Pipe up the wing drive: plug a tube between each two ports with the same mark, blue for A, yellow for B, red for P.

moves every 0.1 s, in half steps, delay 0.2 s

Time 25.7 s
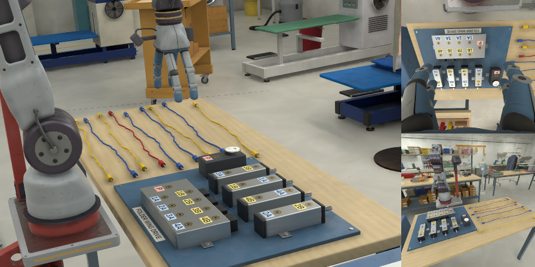C518 R482590602501600500465500594126t518426647i518574647m482574647r482426647e392506579

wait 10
R500496500
R498488500e498488500
R498476500e498474498
R498464500e498460498
R498456500e498456498
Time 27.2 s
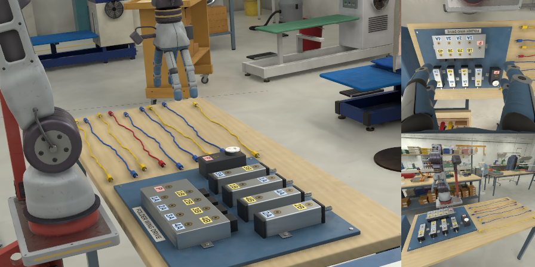C518 R482588602500600500465500594126t518426647i518574647m482574647r482426647e392505579

R496446499e496454497
R498448500e496454497
R498454500e498454498
R498458500e500454498
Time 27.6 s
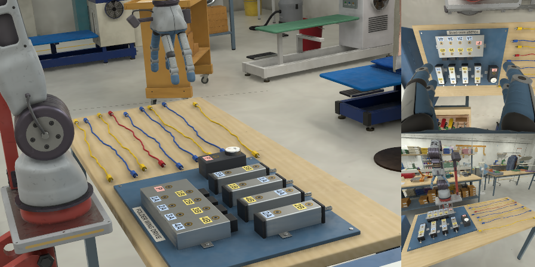C518 R481578602500600500465500594126t518426647i518574647m482574647r482426647e391497578

R498456500e500454498
R500458500e500454498
R500458498e500454498
R500460498e500454498
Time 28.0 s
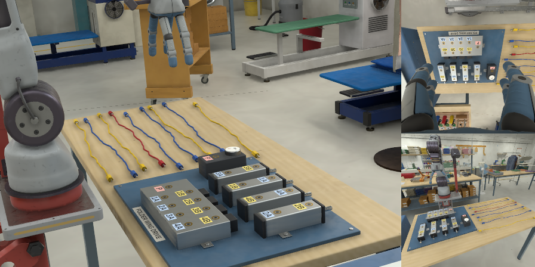C518 R481569602500600500465500594126t518426647i518574647m482574647r482426647e391487578

R498458500e500454498
R500456502e498454498
R500456500e500454498
R500460500e500454498
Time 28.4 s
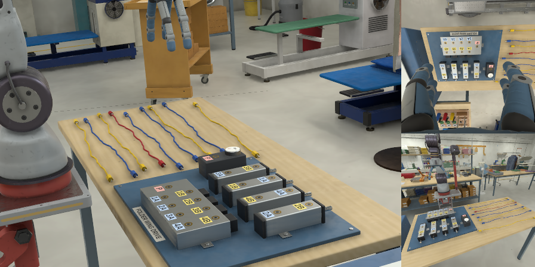C518 R480559602500600500465500594126t518426647i518574647m482574647r482426647e391475577

R500458500e500454498
R500456500e500454498
R502456500e502454498
R502458500e502456498
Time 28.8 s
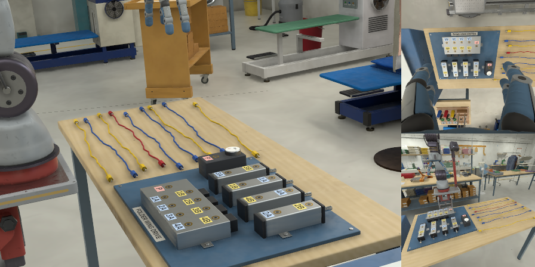C518 R481550602500600500465500594126t518426647i518574647m482574647r482426647e391466576

R504464501e506458499
R506474501e508464500
R505486503e508478502
R505496503
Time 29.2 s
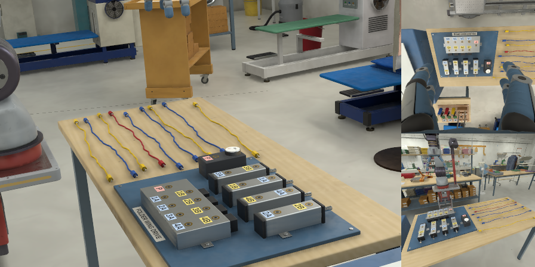C518 R481544602500600500465500594126t518426647i518574647m482574647r482426647e392459576

hold
hold
hold
hold
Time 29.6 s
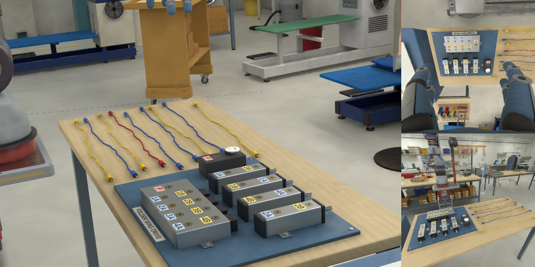C518 R482543603500600500465500594126t518426647i518574647m482574647r482426647e394457576

B500503500
B500512500
B500524500
B500537500
B500548500
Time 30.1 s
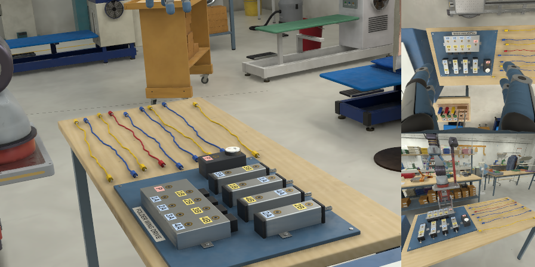C518 R481543605500600500465500594126t518426647i518574647m482574647r482426647e392457580

B500557499
B500563499
B500567499
B500569500
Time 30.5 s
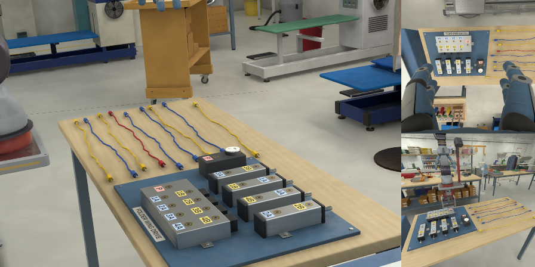C518 R475543621500600500465500594126t518426647i518574647m482574647r482426647e386457595

B500569500
B500566500
B499560499
B499552499
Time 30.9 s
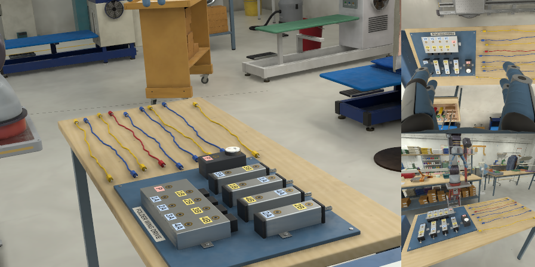C518 R464543650501600500465500594126t518426647i518574647m482574647r482426647e374457627

B500543500
B501532500
B500520500
hold
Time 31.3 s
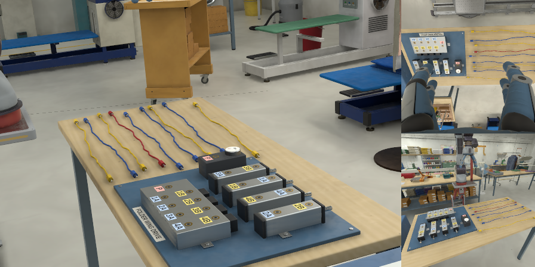C518 R457543668501600500465500594126t518426647i518574647m482574647r482426647e368457642

hold
hold
hold
hold
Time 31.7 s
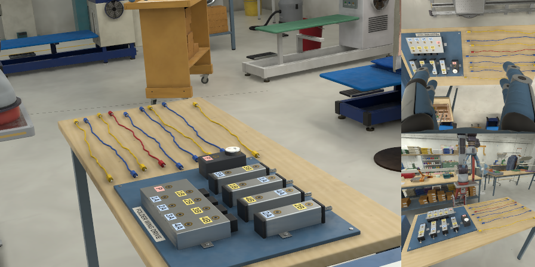C518 R455543672501600500465500594126t518426647i518574647m482574647r482426647e366457646

R502504500
R511518504496494499500t500504500i500496500m500496500r500504500
R525540507492486498500t500507500i500493500m500493500r500507500
R542568513486474497500t500510500i500491500m500491500r500509500
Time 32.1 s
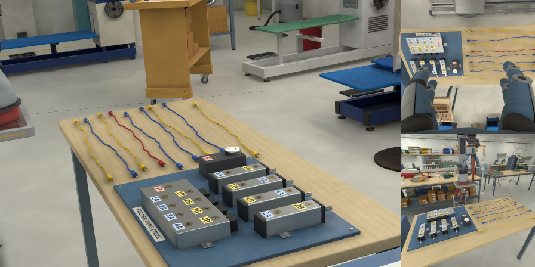C518 R455543672501600500465500594126t518426647i518574647m482574647r482427647e367457646

R554588517482468498500t500510500i500490500m500490500r500510500
R565604522478462498500t500508500i500490500m500490500r500510500
R571610523478460498500t500506500i500489500m500489500r500511500
R573614523476458499500t500505500i500489500m500489500r500511500
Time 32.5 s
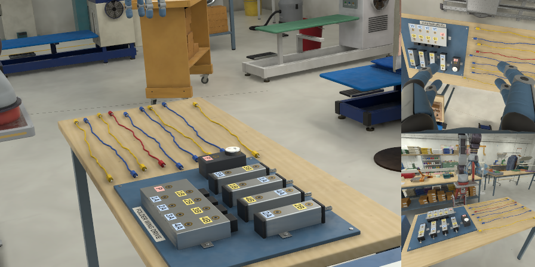C518 R466561675503599488445512583104t518440647i518560647m482560647r482440647e383460653

R573614523475460503500t500506500i500489500m500489500r500511500
R574614526475460503500t500507500i500489498m500489498r500511498
R574614526474458505500t500508500i500489493m500489493r500511493
R574612527474458507500t500508500i500489489m500489489r500511489
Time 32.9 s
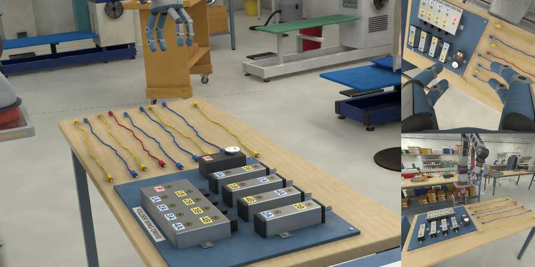C518 R482584680507596472424523560083t518448647i518546647m482546647r482454647e406470665

R576612528474460509500t500508496i500490486m500490486r500510486
R578610528472460508500t500509492i500491490m500491490r500509490
R578608528471462510500t500509490i500491495m500491495r500509495
R574604527473464511500t500509488i500497499m500497499r500503499
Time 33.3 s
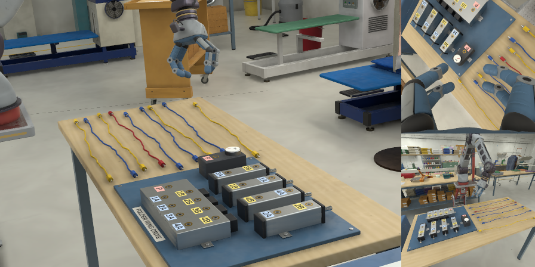C518 R495604684510591459410526535059t518457645i518533634m482533634r482467634e421484676

R568600526475468513500t500509491i500496499m500496499r500504499
R562592525477470512500t500508495i500496500m500496500r500504500
R559588522479472512500t500507499
R553580521479476512500t500498504i500496499m500496499r500504499
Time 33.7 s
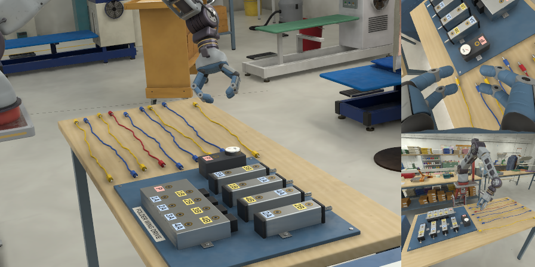C518 R512628690514582444402520505039t518471631i518526631m482526631r482474631e440514690

R551578521482478510500t500507498i500483492m500483492r500517492
R545572519482480510500t500503498i500501500m500501500r500499500
R543568517483482511500t500503498i500505502m500505502r500495502
R539566518484484509500
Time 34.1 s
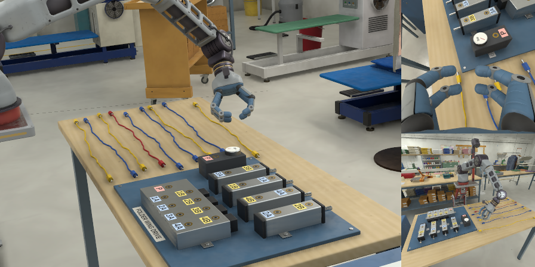C518 R521642693516576437401512488024t518476631i518516627m482516627r482484627e445533695

R538560516486484509500
R528546512490488508500
R519532508493492505500
R509516504496496501500
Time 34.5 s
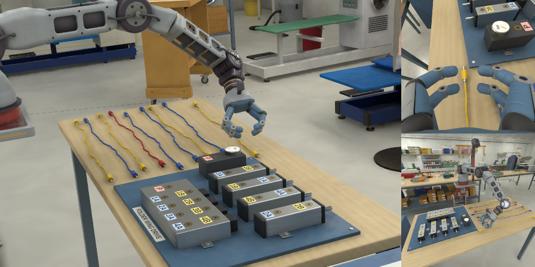C518 R529655696518570431403502477032t518476631i518524630m482524630r482476630e448558699

R504508503
R502500500
hold
hold
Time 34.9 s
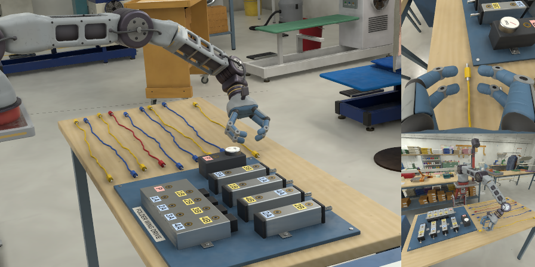C518 R530658697518568429403500475032t518476631i518524631m482524631r482476631e448569699

hold
R502510490500496500500t500505500i500497500m500497500r500503500
R506520481500492500500t500507500i500495500m500495500r500505500
R506526483i500495500m500495500r500505500
R501524494i500495500m500495500r500505500
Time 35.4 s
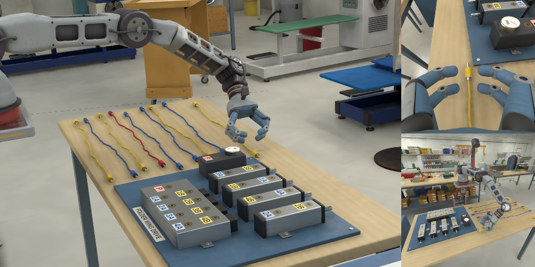C518 R531658697519568429404500474030t518477631i518524631m482524631r482476631e448568699

R500522500t500501500i500495500m500495500r500505500
R500518500t500501500i500495500m500495500r500505500
R500516500t500502500i500495500m500495500r500505500
R500510500t500503500i500495500m500495500r500505500
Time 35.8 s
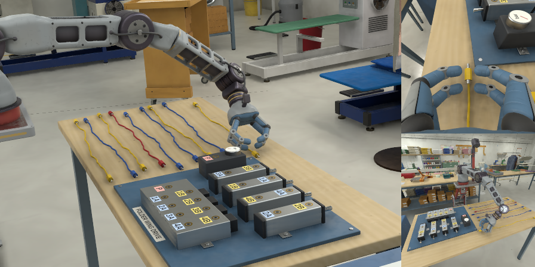C518 R531663695521568430404500471018t518483631i518517631m482517631r482483631e448571698

Rt500504500i500495500m500495500r500505500
Rt500504500i500495500m500495500r500505500
Rt500504500i500495500m500495500r500505500
Rt500504500i500495500m500495500r500505500
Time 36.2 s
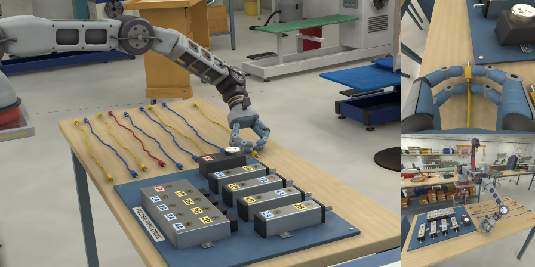C518 R531665695521568430404500471008t518487631i518511631m482511631r482489631e448573698

Rt500504500i500495500m500495500r500505500
Rt500505500i500495500m500494499r500506499
Rt500505500i500495500m500493499r500507499
Rt500505499i500495499m500498498r500502498
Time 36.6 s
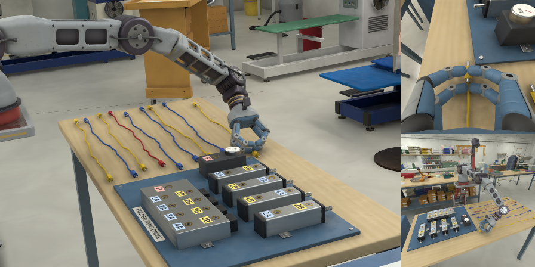C518 R531665695521568430404500471000t518492631i518505631m482508632r482492632e448573698

R500502500t500506499
Rt500507498
Rt500505496i500492495m500491495r500509495
Rt500513489i500479484m500479486r500521486
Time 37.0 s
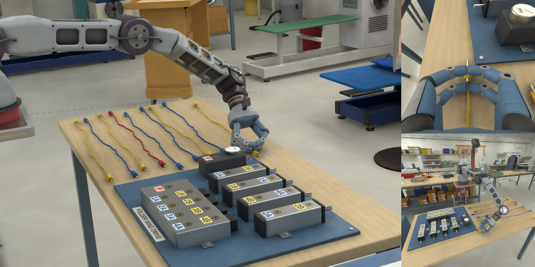C518 R531665695521568430404500471000t518494633i518505633m482508632r482492632e448573698

Rt500520481i500468470m500469473r500532473
Rt500525475i500464461m500464463r500536462
Rr500536463
Rt500524477i500465463r500536463
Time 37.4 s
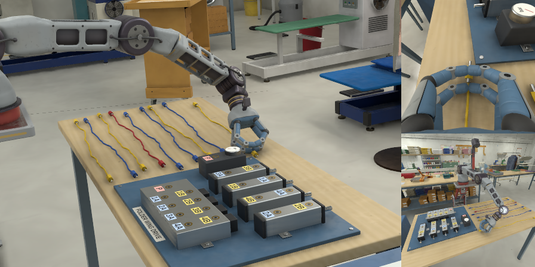C518 R531665695521568430404500471000t518495632i518505632m482507632r482493632e448574698

hold
hold
hold
hold
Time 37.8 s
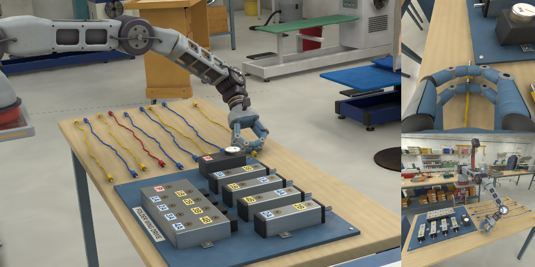C518 R531665695521568430404500471000t518496631i518504631m482507632r482493632e448574698

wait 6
R500488500
R500474500
R500450500
R499430494500502498500
R501404476505512487500
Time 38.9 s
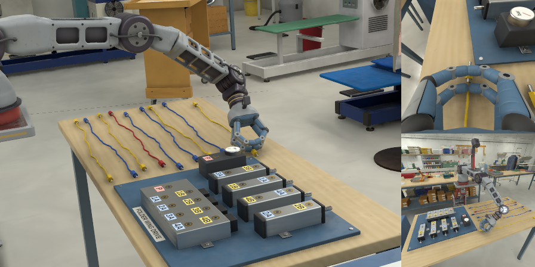C518 R531662695521568430404500471000t518496631i518504631m482507632r482493632e449568698

R499392455510524473500
R499386434514534462500
R497390424516540454500
R498398412519546449500
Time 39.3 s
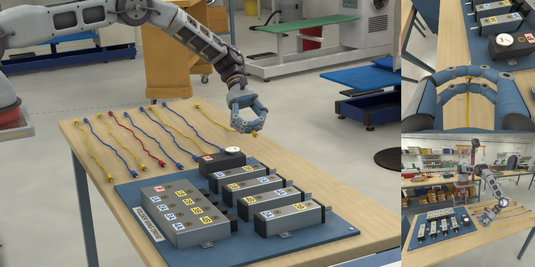C518 R531645690522568430403510479000t518496631i518504631m482507632r482493632e449549695

R497410407521550445500
R497430403524554444500
R497450405524554444500
R497474405524554444500
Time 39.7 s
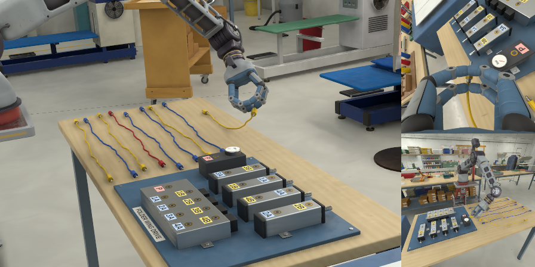C518 R531622670526569433414548517000t518496631i518504631m482507632r482493632e446518681

R497488407524554444500
R497500407526554444500
R497506407526554444500
R495510405528554444500
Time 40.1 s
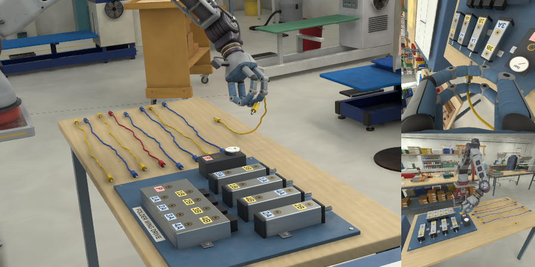C518 R530618651528570434453570554000t518496631i518504631m482507632r482493632e445509670

R495508407527554446500
R491506406527554446500
R491508406527554446500
R489508404530554445500
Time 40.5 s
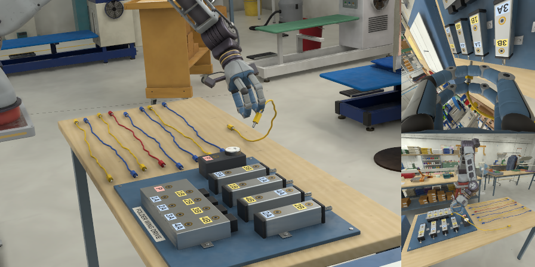C518 R529619632531571437505565576000t518496631i518504631m482507632r482493632e446505659

R491510404529554447500
R490518408529552451500
R489528412528550455500
R488544420525544458500
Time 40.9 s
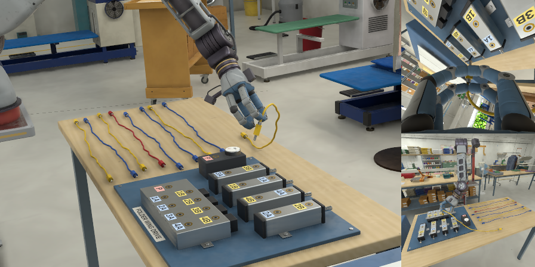C518 R527621612534571439554538575000t518496631i518504631m482507632r482493632e446503647

R490558431522538464500
R492566449516528473500
R491564463512520480500
R494550478509512487500
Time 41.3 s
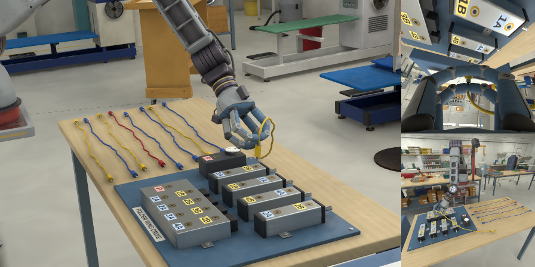C518 R525629598536572440579511560000t518496631i518504631m482507632r482493632e448507639

R495534485506508493500
R499518494
hold
R500500500
